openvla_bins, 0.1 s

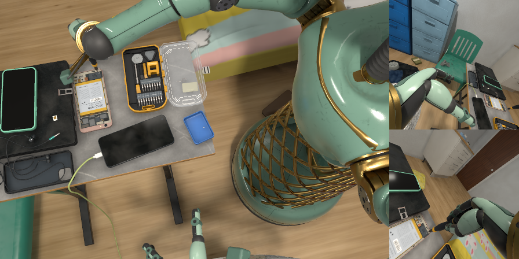R -226 -171 821, -4 26 97, -54 -82 20, 5, tips 13 30 104, 20 47 105, 5 48 106. L -36 166 620, -38 -64 67, 78 -61 -14, 81, tips 13 10 103, 18 -89 104, 3 -89 105. Camera 853, 0 -30 -95

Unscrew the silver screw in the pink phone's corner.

129 128 128 129 129 128 0 128 128 128 128 128 128 128 128 128 128 128 128 128 128 128 255 128 128 128 128 128 128 128 128 128
